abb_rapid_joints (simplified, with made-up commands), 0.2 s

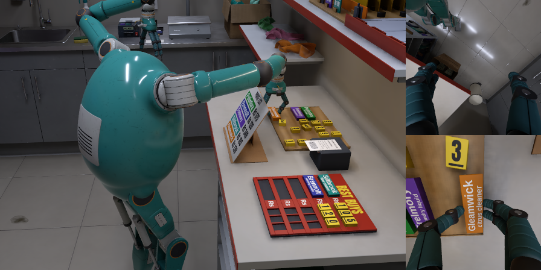R joints 98 31 -85 48 -81 81 70, 614 -113 34, 0 1 -100, -84 54 0, 32, tips 0 -25 145, 12 24 147, -12 24 146. L joints 153 113 -112 127 -60 107 136, 268 365 272, -1 0 -100, -3 100 0, 126, tips 0 75 145, 12 -74 147, -12 -74 147. Torso joints 474. Base. Camera -695 -1334 822, 53 71 -46, 80 -60 -1
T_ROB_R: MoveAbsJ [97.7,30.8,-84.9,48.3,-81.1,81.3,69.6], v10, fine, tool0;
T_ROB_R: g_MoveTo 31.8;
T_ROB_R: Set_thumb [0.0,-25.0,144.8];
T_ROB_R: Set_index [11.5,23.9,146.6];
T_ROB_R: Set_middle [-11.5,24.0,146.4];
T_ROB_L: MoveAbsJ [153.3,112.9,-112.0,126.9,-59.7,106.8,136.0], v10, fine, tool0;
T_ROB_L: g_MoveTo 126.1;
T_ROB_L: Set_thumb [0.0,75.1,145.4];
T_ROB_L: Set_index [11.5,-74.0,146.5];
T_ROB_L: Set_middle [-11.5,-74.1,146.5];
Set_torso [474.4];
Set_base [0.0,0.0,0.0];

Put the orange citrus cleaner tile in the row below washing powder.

T_ROB_R: MoveAbsJ [99.0,35.2,-84.4,54.4,-80.5,82.5,71.8], v150, fine, tool0;
T_ROB_R: g_MoveTo 16.9;
T_ROB_R: Set_thumb [0.0,-18.2,143.2];
T_ROB_R: Set_index [11.5,17.9,145.3];
T_ROB_R: Set_middle [-11.5,18.1,145.1];
T_ROB_L: MoveAbsJ [153.4,112.8,-111.9,127.0,-59.6,106.8,136.2], v10, fine, tool0;
